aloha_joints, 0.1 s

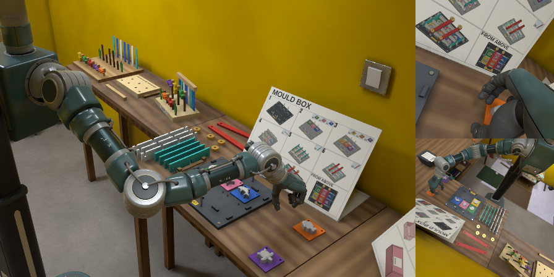R joints -18 57 35 79 56 -59 2, 398 -661 62, 0 1 -100, 87 -49 -1, 38, tips 15 21 124, 24 73 125, 7 73 125, -10 40 66, -21 39 60. Torso joints 706. Base. Camera -521 -1031 833, 71 50 -50, 59 -81 2
[-0.307, 1.003, 0.605, 1.384, 0.971, -1.038, 0.043, 0.39, 0.015, 0.021, 0.124, 0.024, 0.073, 0.125, 0.007, 0.073, 0.125, -0.010, 0.040, 0.066, -0.021, 0.039, 0.060, 0.706, 0.000, 0.000, 0.000]

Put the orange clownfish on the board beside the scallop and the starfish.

[-0.146, 1.073, 0.492, 1.120, 1.031, -0.973, -0.076, 0.39, 0.015, 0.021, 0.124, 0.024, 0.073, 0.126, 0.007, 0.073, 0.125, -0.010, 0.040, 0.066, -0.021, 0.039, 0.059, 0.706, 0.000, 0.000, 0.000]
